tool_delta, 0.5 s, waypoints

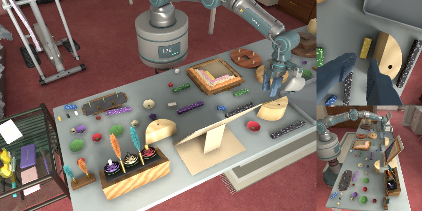R 479 767 778, 5 99 -11, 36 -12 -93, 27. Base. Camera 860, -3 73 69, 100 5 0

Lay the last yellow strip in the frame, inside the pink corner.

R500497572499500501500
